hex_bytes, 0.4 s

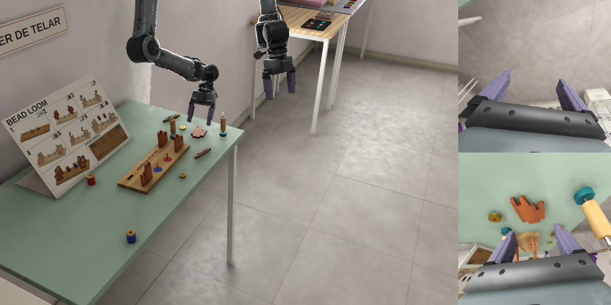R -114 891 1525, -18 79 -59, 95 -1 -30, 76. L 190 651 1317, 14 96 -25, 82 3 58, 94. Base. Camera 952, 1 57 82, 100 -1 0

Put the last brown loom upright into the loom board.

8EB7FC9387FB8167E030D800800800800800800000800800800
